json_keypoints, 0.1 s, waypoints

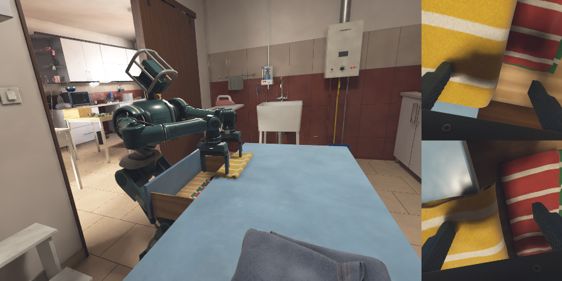R 501 -217 815, 0 0 -100, -100 0 0, 95. L 498 -2 814, 2 1 -100, -100 -1 -2, 94. Base. Camera 848 -990 1172, -41 88 -25, 91 40 -8
{"right": {"points": [500.3, -217.7, 934.7, 558.3, -217.2, 815.0, 443.5, -217.8, 814.5]}, "left": {"points": [496.5, -2.5, 934.0, 441.2, -1.9, 813.2, 555.5, -1.2, 814.9]}, "base": [0.0, 0.0, 0.000]}

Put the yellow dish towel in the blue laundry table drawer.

{"right": {"points": [494.0, -218.9, 932.6, 552.4, -218.4, 813.1, 437.6, -218.4, 812.2]}, "left": {"points": [491.6, -3.1, 933.0, 435.4, -2.5, 812.6, 549.6, -1.8, 813.5]}, "base": [0.0, 0.6, 0.000]}
